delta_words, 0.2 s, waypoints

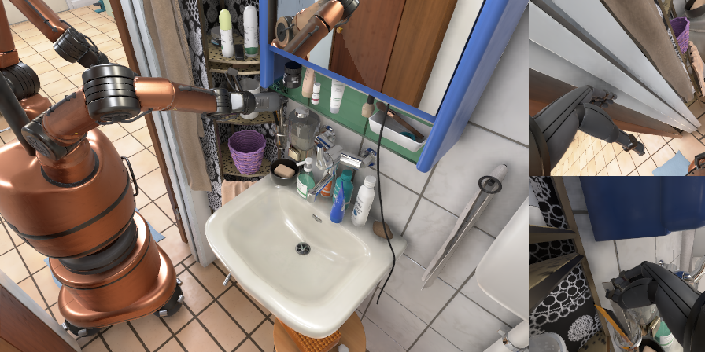R 45 563 902, 41 44 80, 91 -18 -37, 0, tips 13 36 103, 20 44 105, 6 44 105, -8 36 46. L -456 605 1001, 0 100 0, -72 0 -70, 81, tips 13 10 103, 18 -89 104, 3 -89 105, -11 -90 102. Camera 1680, 0 71 71, 100 0 0

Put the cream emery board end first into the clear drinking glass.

R away 1t503523489i496487494m498487493r500500500 L right 0
